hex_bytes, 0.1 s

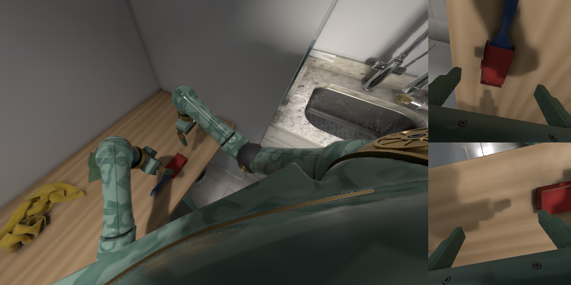R -96 525 375, 0 100 2, -52 2 -85, 110. L -216 527 227, 19 95 26, -84 1 54, 110. Base. Head -25 58. Camera 644, 0 85 53, 100 0 0

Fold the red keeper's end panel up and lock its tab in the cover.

8007E07BB80080080000083D8027B380784E7FC000800800800800800
